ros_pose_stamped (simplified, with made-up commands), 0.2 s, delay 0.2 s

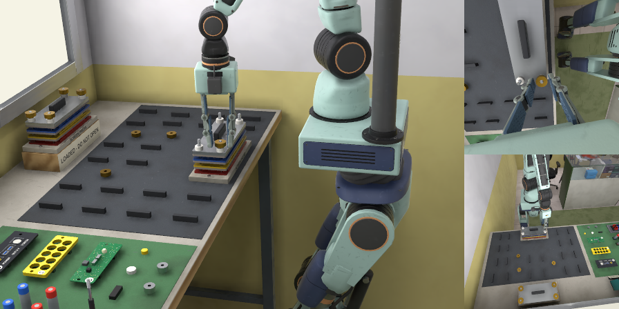R 306 88 110, 0 0 -100, -98 -20 0, 35. Base. Camera -194 1584 776, 27 -87 -41, -96 -28 -5
pose: {position: {x: 0.3065, y: 0.0884, z: 0.1097}, orientation: {x: -0.773, y: 0.634, z: -0.001, w: 0.001}}
gripper: {position: 0.0352}
base: {forward: 0.0000, left: 0.0000, turn_left: 0.000}

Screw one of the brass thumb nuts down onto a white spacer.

pose: {position: {x: 0.3062, y: 0.0883, z: 0.1098}, orientation: {x: -0.956, y: 0.294, z: -0.001, w: -0.002}}
base: {forward: 0.0002, left: -0.0001, turn_left: 0.000}
